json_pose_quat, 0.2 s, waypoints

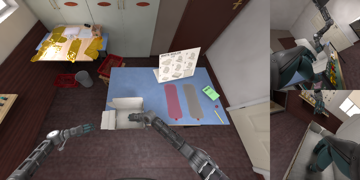R 332 2 797, 0 -1 -100, 15 99 -1, 45, tips 14 16 124, 21 74 125, 4 78 125, -13 79 122. L 253 354 845, 20 -55 -81, -26 77 -58, 54, tips 15 -12 124, 21 -81 125, 4 -82 125, -13 -82 122. Base. Head 0 64. Camera 222 -1 1639, 44 0 -90, 0 -100 0
{"right": {"position": [0.332, 0.002, 0.797], "rotation": [0.001, -0.077, -0.997, 0.003], "gripper": 0.045, "thumb": [0.014, 0.016, 0.124], "index": [0.021, 0.074, 0.125], "middle": [0.004, 0.078, 0.125], "ring": [-0.013, 0.079, 0.122]}, "left": {"position": [0.253, 0.354, 0.845], "rotation": [0.058, -0.157, 0.939, -0.302], "gripper": 0.054, "thumb": [0.015, -0.012, 0.124], "index": [0.021, -0.081, 0.125], "middle": [0.004, -0.082, 0.125], "ring": [-0.013, -0.082, 0.122]}, "base": [0.000, 0.000, 0.000], "head": [-0.001, 1.116]}

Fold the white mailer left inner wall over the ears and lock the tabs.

{"right": {"position": [0.330, -0.002, 0.779], "rotation": [0.001, -0.081, -0.996, 0.024], "gripper": 0.064, "thumb": [0.014, 0.013, 0.124], "index": [0.018, 0.098, 0.125], "middle": [0.004, 0.087, 0.128]}, "left": {"position": [0.253, 0.356, 0.846], "rotation": [0.058, -0.157, 0.939, -0.301], "thumb": [0.015, -0.013, 0.124]}}
